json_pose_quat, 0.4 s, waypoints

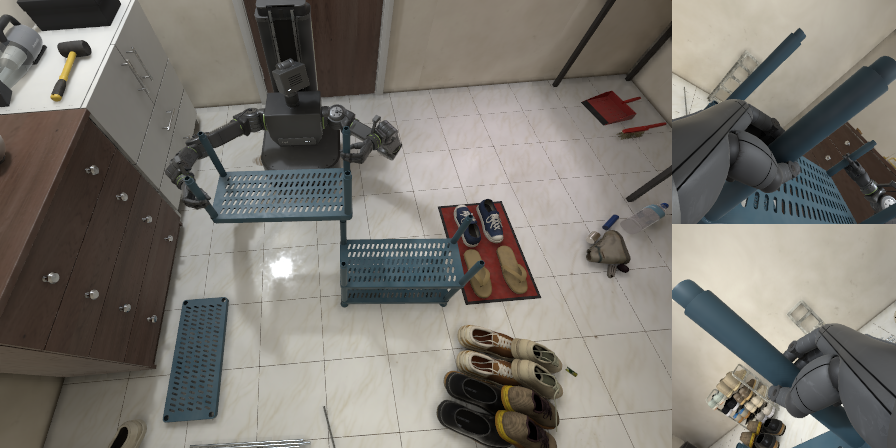R 700 -234 697, 31 95 0, 95 -31 0, 3, tips 13 30 103, 20 48 104, 4 44 104, -8 37 48, -18 34 44. L 509 232 697, 8 -100 0, -100 -8 0, 4, tips 12 -30 103, 20 -48 105, 5 -45 104, -9 -37 47, -18 -35 42. Base. Camera 1286 223 1559, -49 -2 -87, 1 100 -3
{"right": {"position": [0.700, -0.234, 0.697], "rotation": [0.415, -0.570, -0.417, -0.573], "gripper": 0.003, "thumb": [0.013, 0.030, 0.103], "index": [0.020, 0.048, 0.104], "middle": [0.004, 0.044, 0.104], "ring": [-0.008, 0.037, 0.048], "little": [-0.018, 0.034, 0.044]}, "left": {"position": [0.509, 0.232, 0.697], "rotation": [0.480, 0.520, -0.481, 0.517], "gripper": 0.004, "thumb": [0.012, -0.030, 0.103], "index": [0.020, -0.048, 0.105], "middle": [0.005, -0.045, 0.104], "ring": [-0.009, -0.037, 0.047], "little": [-0.018, -0.035, 0.042]}, "base": [0.000, 0.000, 0.000]}

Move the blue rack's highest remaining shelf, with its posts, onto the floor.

{"right": {"position": [0.700, -0.236, 0.697], "rotation": [0.420, -0.569, -0.419, -0.570], "gripper": 0.000, "thumb": [0.018, 0.061, 0.085], "index": [0.017, 0.034, 0.097], "middle": [0.004, 0.029, 0.095], "ring": [-0.008, 0.036, 0.048], "little": [-0.017, 0.034, 0.043]}, "left": {"position": [0.509, 0.236, 0.699], "rotation": [0.480, 0.520, -0.475, 0.523], "gripper": 0.000, "thumb": [0.018, -0.063, 0.085], "index": [0.016, -0.029, 0.096], "middle": [0.003, -0.030, 0.095], "ring": [-0.009, -0.036, 0.047], "little": [-0.018, -0.034, 0.043]}, "base": [-0.025, -0.076, 0.003]}
